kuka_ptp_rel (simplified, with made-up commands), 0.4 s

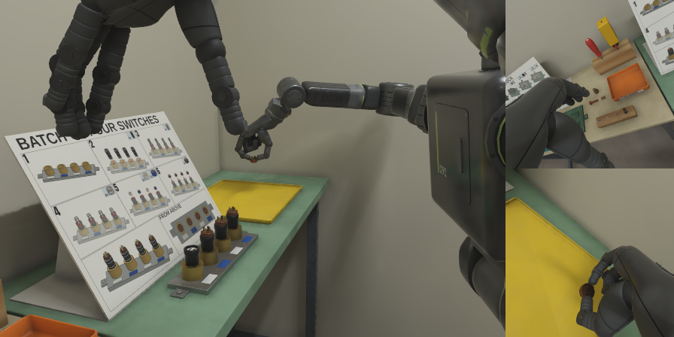R joints 111 87 -99 106 72 -62 34, 480 -472 103, 1 0 -100, 98 -18 1, 9, tips 18 30 107, 18 62 108, 7 45 63, -10 42 57, -22 41 51. L joints 108 71 -55 107 85 -102 33, 438 369 311, 0 0 -100, -100 0 0, 96, tips 15 12 123, 21 -106 124, 4 -106 125, -13 -107 122, -28 -104 102. Torso joints 213. Base. Camera 325 672 343, 13 -97 -22, -99 -13 -2

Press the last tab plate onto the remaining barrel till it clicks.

R: PTP_REL {A1 1.59, A2 -8.63, A3 -2.46, A4 8.30, A5 -5.01, A6 -4.13, A7 15.35}
R: GRIP(0.0)
R: SET_ring({ring_x 0.2, ring_y 2.4, ring_z -1.0})
R: SET_little({little_x -0.8, little_y 1.7, little_z -1.7})
L: PTP_REL {A1 -0.30, A2 0.13, A3 -0.11, A4 0.13, A5 -0.06, A6 0.29, A7 0.01}
SET_torso({t1 1.4})
